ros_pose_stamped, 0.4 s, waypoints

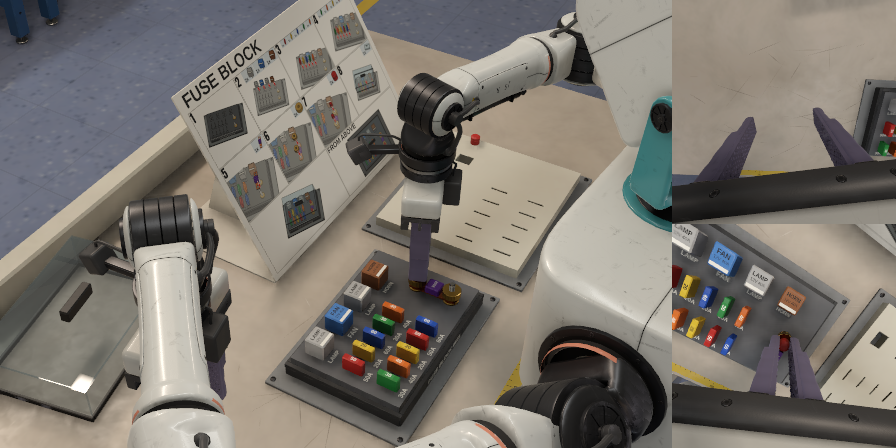R 389 -77 54, 0 0 -100, 49 -87 0, 13. L 392 334 145, 0 -1 -100, 32 -95 0, 80. Base. Camera -100 726 953, 46 -59 -66, -79 -62 0
right_pose: {position: {x: 0.3892, y: -0.0774, z: 0.0540}, orientation: {x: -0.967, y: -0.253, z: 0.001, w: 0.000}}
right_gripper: {position: 0.0134}
left_pose: {position: {x: 0.3917, y: 0.3343, z: 0.1453}, orientation: {x: 0.987, y: 0.161, z: -0.002, w: 0.003}}
left_gripper: {position: 0.0803}
base: {forward: 0.0000, left: 0.0000, turn_left: 0.000}

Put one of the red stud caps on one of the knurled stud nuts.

right_pose: {position: {x: 0.3893, y: -0.0773, z: 0.0570}, orientation: {x: -0.967, y: -0.253, z: 0.000, w: 0.000}}
right_gripper: {position: 0.0244}
left_pose: {position: {x: 0.3914, y: 0.3342, z: 0.1462}, orientation: {x: 0.987, y: 0.161, z: -0.001, w: 0.002}}
